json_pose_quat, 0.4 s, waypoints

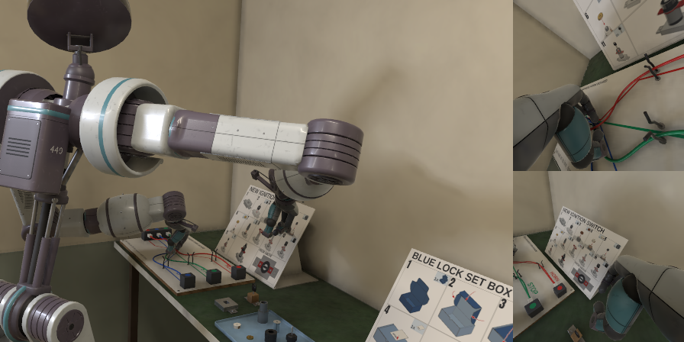R 482 -390 1006, -3 32 -95, 99 -13 -8, 9, tips 24 37 133, 26 79 135, 9 54 93. L 631 70 825, -1 33 -94, -99 -15 -4, 7, tips 24 -38 133, 26 -78 135, 9 -54 93. Base. Camera -975 -981 1481, 90 41 -17, 42 -91 6
{"right": {"position": [0.482, -0.390, 1.006], "rotation": [0.133, -0.747, -0.645, -0.093], "gripper": 0.009, "thumb": [0.024, 0.037, 0.133], "index": [0.026, 0.079, 0.135], "middle": [0.009, 0.054, 0.093]}, "left": {"position": [0.631, 0.070, 0.825], "rotation": [0.126, -0.750, 0.640, 0.114], "gripper": 0.007, "thumb": [0.024, -0.038, 0.133], "index": [0.026, -0.078, 0.135], "middle": [0.009, -0.054, 0.093]}, "base": [0.000, 0.000, 0.000]}

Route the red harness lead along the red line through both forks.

{"right": {"thumb": [0.024, 0.036, 0.133], "middle": [0.009, 0.055, 0.093]}, "left": {"position": [0.630, 0.070, 0.825], "rotation": [0.126, -0.749, 0.640, 0.113], "gripper": 0.000, "thumb": [0.024, -0.044, 0.133], "index": [0.027, -0.073, 0.135]}}
